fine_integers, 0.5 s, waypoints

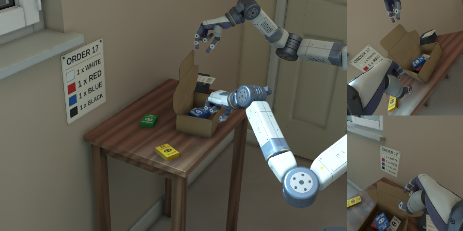R 680 -128 292, 24 44 -87, 97 -10 22, 15, tips 15 25 124, 15 68 125, 6 44 75, -10 40 66, -21 39 60. L 589 76 125, 28 -22 -94, -71 61 -35, 16, tips 15 -25 125, 15 -68 125, 7 -44 74, -10 -40 66, -22 -39 60. Base. Camera 415 1551 927, 19 -86 -48, -97 -23 2
67985,-12811,29246,-20952,-19957,-7331,1546,1520,2518,12418,1531,6777,12542,638,4351,7462,-981,3999,6613,-2135,3938,5970,58905,7561,12512,-12250,26712,-4791,1569,1501,-2529,12450,1492,-6830,12538,653,-4366,7434,-972,-4041,6601,-2154,-3914,5958,0,0,0

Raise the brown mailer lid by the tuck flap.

70529,-12101,29580,-21561,-20479,-7318,1522,1487,2491,12431,1519,6802,12541,630,4332,7499,-966,4000,6652,-2094,3970,5940,62241,5341,12256,-17702,25112,-5446,1571,1488,-2542,12448,1531,-6776,12590,643,-4296,7442,-977,-4048,6678,-2142,-3921,5958,3,-1,-1
